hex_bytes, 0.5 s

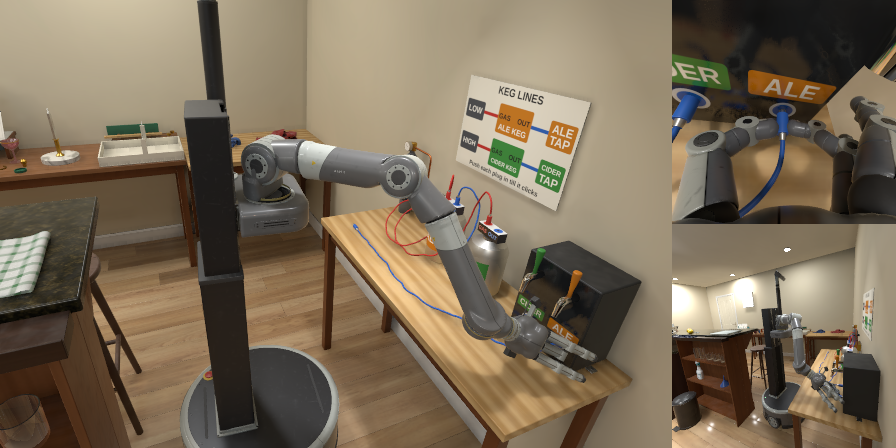R 617 791 833, 84 50 20, 34 -21 -92, 8, tips 0 -19 157, 30 95 176, 0 13 160, -30 95 177. Base. Camera 1610, 2 47 88, 100 -4 0

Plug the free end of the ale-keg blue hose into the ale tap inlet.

8697F6882800800800FFF8008008008008008008008008008008008007FE8007FD
